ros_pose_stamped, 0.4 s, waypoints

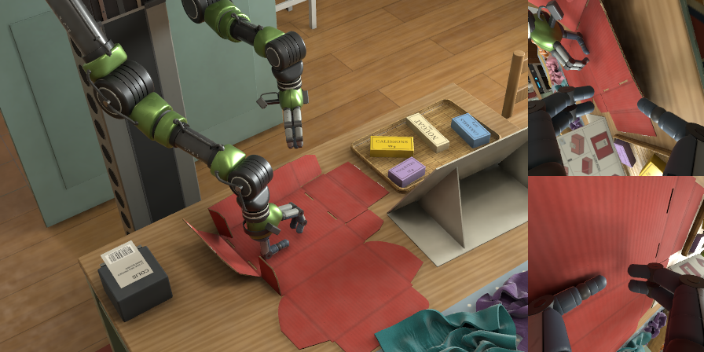R 565 52 15, 8 61 -79, -12 79 60, 26, tips 0 -20 128, 12 23 130, -12 23 131. L 399 187 109, 58 -34 -74, -60 45 -67, 55, tips 0 37 134, 12 -36 135, -12 -36 135. Base. Camera 1532 -591 1293, -63 38 -68, 57 82 -7
right_pose: {position: {x: 0.5646, y: 0.0519, z: 0.0155}, orientation: {x: -0.046, y: 0.945, z: 0.319, w: 0.057}}
right_gripper: {position: 0.0260}
right_thumb: {thumb_x: 0.0000, thumb_y: -0.0205, thumb_z: 0.1279}
right_index: {index_x: 0.0115, index_y: 0.0226, index_z: 0.1302}
right_middle: {middle_x: -0.0115, middle_y: 0.0225, middle_z: 0.1311}
left_pose: {position: {x: 0.3991, y: 0.1868, z: 0.1094}, orientation: {x: -0.430, y: 0.828, z: -0.304, w: 0.191}}
left_gripper: {position: 0.0552}
left_thumb: {thumb_x: 0.0000, thumb_y: 0.0368, thumb_z: 0.1337}
left_index: {index_x: 0.0115, index_y: -0.0356, index_z: 0.1349}
left_middle: {middle_x: -0.0115, middle_y: -0.0356, middle_z: 0.1349}
base: {forward: 0.0000, left: 0.0000, turn_left: 0.000}

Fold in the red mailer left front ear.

right_pose: {position: {x: 0.5636, y: 0.0526, z: 0.0075}, orientation: {x: -0.043, y: 0.945, z: 0.318, w: 0.058}}
right_gripper: {position: 0.0303}
right_thumb: {thumb_x: 0.0000, thumb_y: -0.0255, thumb_z: 0.1305}
right_index: {index_x: 0.0115, index_y: 0.0220, index_z: 0.1305}
right_middle: {middle_x: -0.0115, middle_y: 0.0223, middle_z: 0.1303}
left_pose: {position: {x: 0.4092, y: 0.2079, z: 0.0412}, orientation: {x: -0.533, y: 0.759, z: -0.305, w: 0.215}}
left_gripper: {position: 0.0597}
left_thumb: {thumb_x: 0.0000, thumb_y: 0.0391, thumb_z: 0.1370}
left_index: {index_x: 0.0115, index_y: -0.0380, index_z: 0.1384}
left_middle: {middle_x: -0.0115, middle_y: -0.0380, middle_z: 0.1384}
base: {forward: 0.0000, left: -0.0001, turn_left: 0.000}
